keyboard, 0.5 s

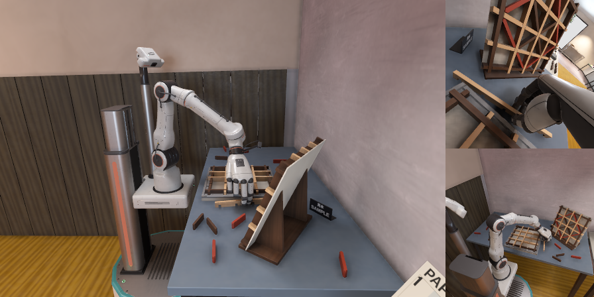R 81 527 965, 0 100 3, 11 3 -99, 8, tips 22 51 178, 34 80 179, 9 81 179, -14 57 94, -31 56 84. Base. Camera 554, -1 29 96, 100 3 0

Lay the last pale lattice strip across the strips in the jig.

> r30 w2 x8 thumb 2 28 -10 index -3 -8 -5 middle -1 -13 -6 ring 0 0 -7 little 1 1 -5
